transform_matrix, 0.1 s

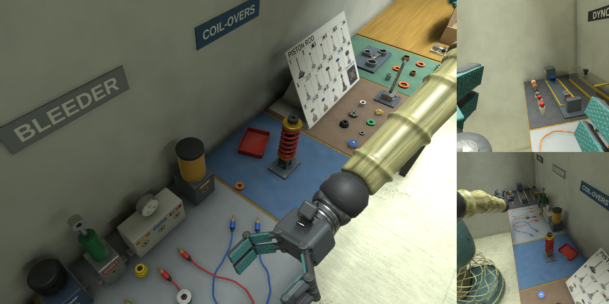R 521 222 317, 5 100 -7, 91 -7 -42, 112. Camera 429 372 818, 48 -47 -74, -71 -70 -1
matrix: 0.419 0.907 0.046 0.521 0.043 -0.071 0.997 0.222 0.907 -0.415 -0.069 0.317; gripper: 0.112

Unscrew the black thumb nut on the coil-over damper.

matrix: 0.419 0.907 0.046 0.524 0.059 -0.078 0.995 0.218 0.906 -0.415 -0.086 0.317
